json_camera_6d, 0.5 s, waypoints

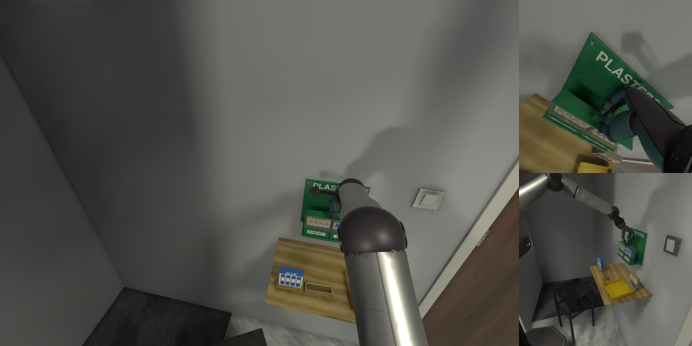R 281 152 953, 1 80 59, 22 -58 78, 9, tips 15 34 124, 24 58 125, 7 58 125, -10 43 56, -22 42 51. Base. Camera 1788, 0 -82 -57
{"arm": {"position": [0.281, 0.152, 0.953], "rotation": [-0.976, -0.122, 0.182, 0.219, -0.581, 0.784], "gripper": 0.009, "thumb": [0.015, 0.034, 0.124], "index": [0.024, 0.058, 0.125], "middle": [0.007, 0.058, 0.125], "ring": [-0.010, 0.043, 0.056], "little": [-0.022, 0.042, 0.051]}, "base": [0.000, 0.000, 0.000]}

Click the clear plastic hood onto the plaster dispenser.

{"arm": {"position": [0.281, 0.149, 0.951], "rotation": [-0.976, -0.119, 0.182, 0.217, -0.578, 0.787], "gripper": 0.000, "thumb": [0.017, 0.052, 0.118], "index": [0.022, 0.048, 0.121], "middle": [0.006, 0.050, 0.121], "ring": [-0.010, 0.043, 0.055], "little": [-0.021, 0.041, 0.051]}, "base": [0.000, 0.000, 0.000]}
